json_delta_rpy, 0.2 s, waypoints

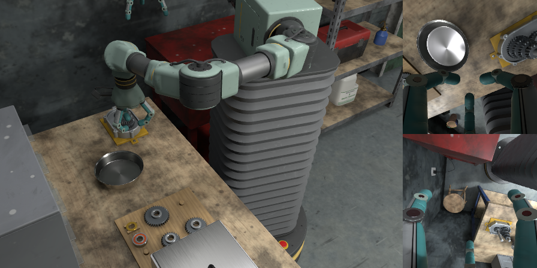R 387 -351 1187, 0 0 -100, 0 100 0, 142, tips 0 -82 147, 71 41 147, -71 41 147. L 520 149 1044, 0 0 -100, 28 -96 0, 38, tips 0 27 133, 24 -13 133, -23 -14 132. Base. Camera 565 1104 1812, -20 -73 -65, -97 26 1

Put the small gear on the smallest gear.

{"right": {"position": {"x": 0.1, "y": 0.3, "z": 0.1}, "rotation": {"roll": -0.1, "pitch": 0.1, "yaw": 0.0}}, "left": {"position": {"x": -9.9, "y": 69.6, "z": -15.2}, "rotation": {"roll": 0.2, "pitch": 0.2, "yaw": 0.0}, "thumb": {"thumb_x": 0.0, "thumb_y": -0.1, "thumb_z": 0.0}, "index": {"index_x": 0.3, "index_y": -0.6, "index_z": 0.0}, "middle": {"middle_x": 0.2, "middle_y": -0.6, "middle_z": -0.1}}, "base": {"forward": 0.0, "left": -0.1, "turn_left": 0.0}}
